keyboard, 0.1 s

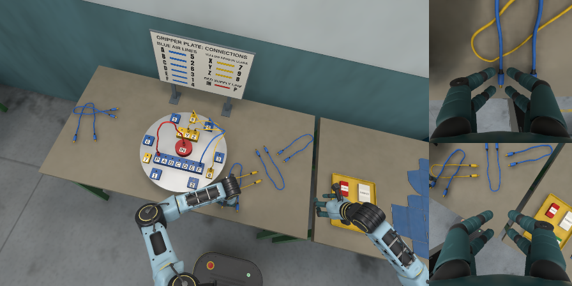R 473 904 176, -10 92 37, 94 -4 34, 23, tips 19 -19 131, 19 20 131, -19 20 131, -19 -20 131. L 122 1119 225, 0 100 0, 96 0 -27, 17, tips 19 17 131, 19 -16 130, -19 -16 130, -19 16 130. Base. Camera 1939, 6 91 41, 100 -7 0

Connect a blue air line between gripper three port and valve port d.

L> f5 z3
